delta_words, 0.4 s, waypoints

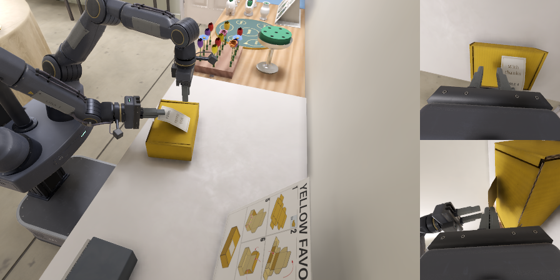R -139 560 641, 94 20 28, -21 98 1, 0. L -56 527 709, 0 100 0, -7 0 -100, 30. Base. Camera 686, 4 73 68, 100 -6 0

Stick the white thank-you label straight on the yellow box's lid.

R left 3 down 14 near 2 close 1 L left 3 down 13 near 29 tipright 1 B500500500
